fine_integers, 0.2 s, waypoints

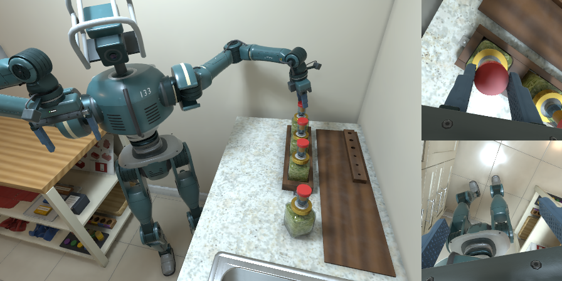R 320 -147 396, 0 0 -100, 0 -100 0, 110. L 141 685 200, 4 24 -97, 98 -20 0, 39. Base. Camera 937 93 761, -77 16 -61, 29 95 -11
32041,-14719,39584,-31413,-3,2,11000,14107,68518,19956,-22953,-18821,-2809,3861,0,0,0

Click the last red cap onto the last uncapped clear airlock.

32059,-14693,39560,-31417,-4,5,11000,14180,68575,19856,-22952,-18822,-2815,5361,8,-5,1
